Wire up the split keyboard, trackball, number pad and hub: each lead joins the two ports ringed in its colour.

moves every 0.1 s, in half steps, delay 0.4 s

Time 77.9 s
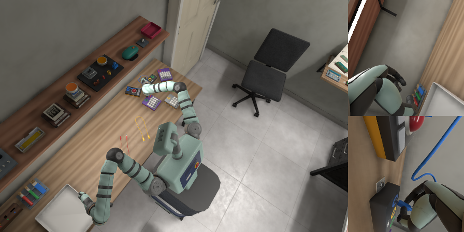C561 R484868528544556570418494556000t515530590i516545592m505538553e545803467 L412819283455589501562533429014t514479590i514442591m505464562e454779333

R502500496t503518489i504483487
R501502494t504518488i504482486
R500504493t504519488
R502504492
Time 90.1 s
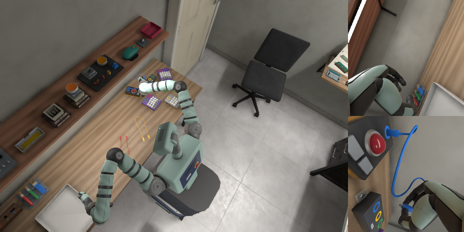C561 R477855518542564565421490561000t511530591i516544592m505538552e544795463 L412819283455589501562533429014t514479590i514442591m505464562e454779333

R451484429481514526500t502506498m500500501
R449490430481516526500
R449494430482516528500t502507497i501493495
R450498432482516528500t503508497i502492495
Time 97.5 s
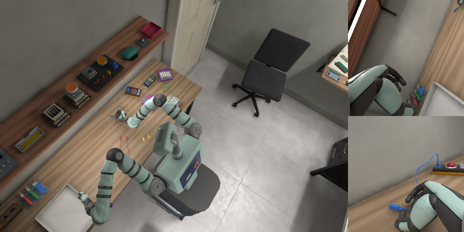C561 R426875441418557497497500600010t514524590i515555591m505536562e510797436 L411819283455589501562533429014t514479590i514442591m505464562e454779333

R500506500m500500501
R503502501t500499502i500499502
Rt500503501
hold
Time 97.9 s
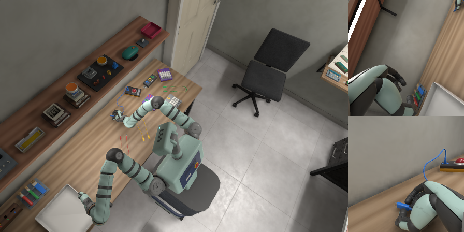C561 R420879442418557497497500600004t515527589i515551590m505536561e507804435 L411819283455589501562533429014t514479590i514442591m505464562e454779333

Rt500504500i500495500
R503500501499500503500t500503500i500495500
Rt500503500i500495500
Rt500503500i500500499
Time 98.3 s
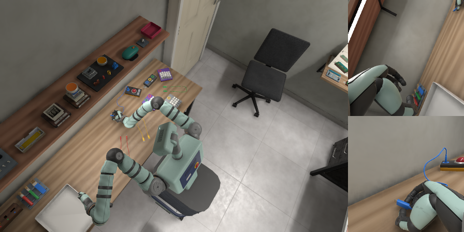C561 R419880442418557497497500600005t515527591i515551592m505536562e507805435 L411819283455589501562533429014t514479590i514442591m505464562e454779333

Rt500499500i500499499
Rt500504498i501494497m500501500
R503494501t501509495i502489494m500500498
R503486501t502512493i503486492m500500497
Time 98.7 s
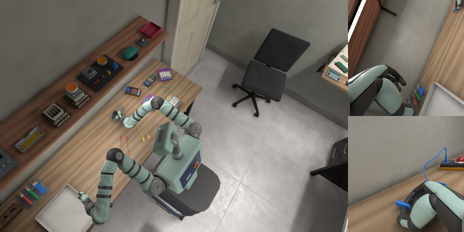C561 R419880442418557497497500600000t515530591i515547593m505536561e507805435 L411819283455589501562533429014t514479590i514442591m505464562e454779333

R503476501t502511494i502489493e502488496
R503466501t501507496i500493496m500500497e504482495
R503458498t501505497i501494497m500500497
R504458500
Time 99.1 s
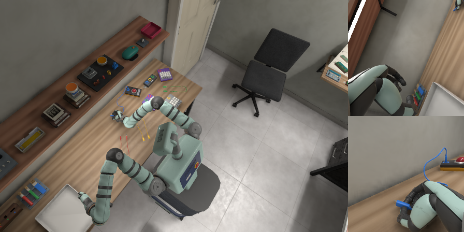C561 R419879442418557497497500600000t514531590i517546592m505536560e507805435 L411819283455589501562533429014t514479590i514442591m505464562e454779333

R503470501m500500497
hold
hold
Rm500501498
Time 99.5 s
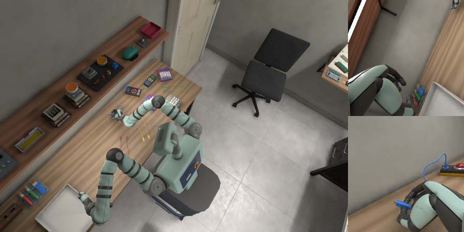C561 R419872442417556497497500600000t515530590i517545592m505536557e508800435 L411819283455589501562533429014t514479590i514442591m505464562e454778333

hold
R503496501
hold
R505490504t501507497i500493496
R512470511m500501500
R521450522502498496500
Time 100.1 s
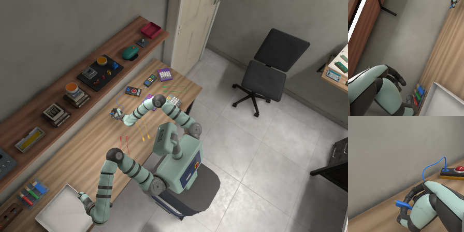C561 R419870442418556497497500600000t515530590i517545592m505537553e509798435 L411819283455589501562533429014t514479590i514442591m505464562e454778333

R531440537509494485500
R537440548516492473500e544456522
R540448553519490469500e548468531
R540458553519490469500t501508496i502491495e547482537
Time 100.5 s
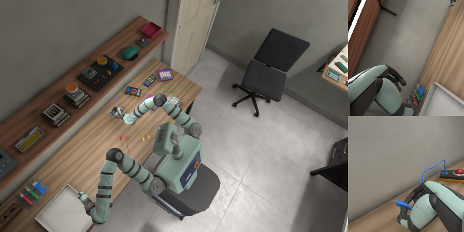C561 R421866444418557497497500600000t515530590i516545592m505538553e511796436 L411819283455589501562533429014t514479590i514442591m505464562e454778333

R540466553519492469500t501507497i502493496e541492536
R540472553520490468500t501508496i502491495e537498533
R540474553520490468500t500507497i501493496e535502533
R541478550520490468500t501508496i501492495e531506530
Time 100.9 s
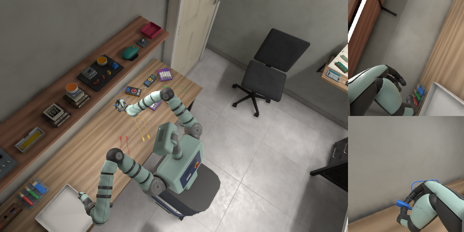C561 R429855455430572500489489599000t515530590i516545592m505538553e521786441 L411819283455589501562533429014t514479590i514442591m505464562e454778333

R541482550520490468500e529508527
R540486553519492469500e522506519
R537488552519492469500t501509495i496492495e520506516
R539488551520490468500t502511494i496491494e516506514
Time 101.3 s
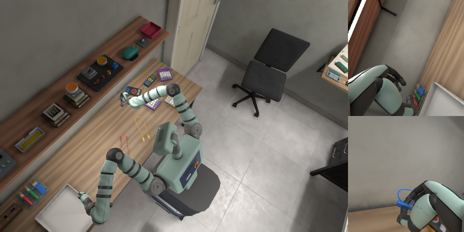C561 R438850467449586507478479595000t514530590i516545592m505538553e531784449 L411819283455589501562533429014t514479590i514442591m505464562e454778333

R541492550520490468500t503512493i496490493e515510517
R541492550520490468500t504514492i498488491e514510515
R539496551519490469500t503515491i501485489e512514516
R538498549519490469500e507512512
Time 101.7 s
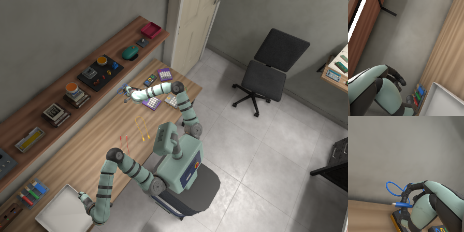C561 R447848478469594517465472590000t513530590i522544592m505538553e538784454 L411819283455589501562533429014t514479590i514442591m505464562e454778333

R538498549520490468500e506510510
R540502548520492468500e505514511
R541504550520492468500e504512510
R539506551519490469500e506516513
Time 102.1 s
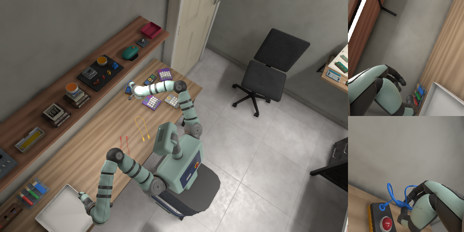C561 R456847490490595530451469582000t514531590i516545592m505538553e542786457 L411819283455589501562533429014t514479590i514442591m505464562e454779333

R537506548519490469500e505516511
R540510548520490468500
R538512549521490470500
R537512548520490471500t503512494i502488492m500500499e500520512
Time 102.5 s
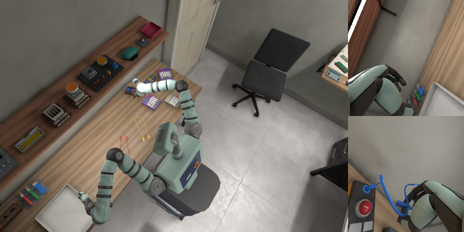C561 R465848502510589544438471573000t514531590i516545592m505538553e545787459 L411819283455589501562533429014t514479590i514442591m505464562e454779333

R538518545519492469500e502526515
R538524545519492469500t503514492i503486490
R537528543520490471500i503486491
R532532536516492476500t502509495i502490494
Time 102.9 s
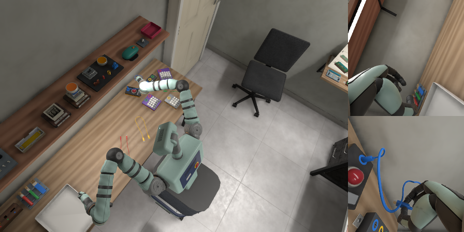C561 R473851514525577558427476564000t514531590i516545592m505538553e547790461 L411819283455589501562533429014t514479590i514442591m505464562e454779333

R523528526508496486500t502507497i502493496
R514520515
R508508505502500499500
hold
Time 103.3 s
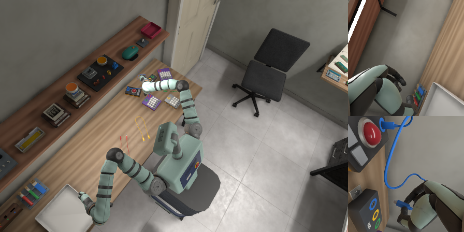C561 R481857524537561570418486556000t514531590i516545592m505538552e548794464 L412819283455589501562533429014t514479590i514442591m505464562e454778333

hold
R502496499
hold
R502498499t502507497i498494496
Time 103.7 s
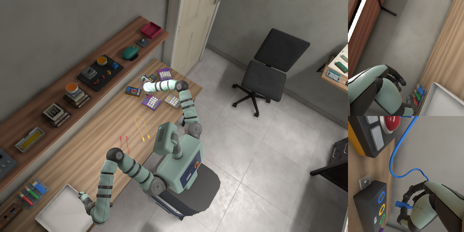C561 R483861527539558572417488554000t514530591i519545592m505538552e547796465 L412819283455589501562533429014t514479590i514442591m505464562e454778333

R502504499t502506497
R503512501i498495497
R501514502t502505498m500500501
R500510500i499496497
hold
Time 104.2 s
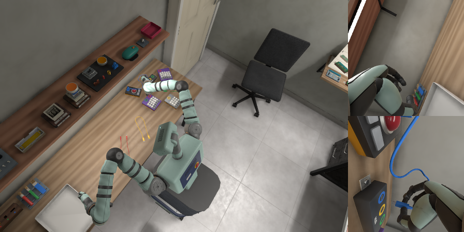C561 R483861527539558572417488555000t514530591i518545592m505538552e547797465 L411819283455589501562533429014t514479590i514442591m505464562e454778333

R502498499i500496498m500499501
Rt501504498
Rm500499502
hold
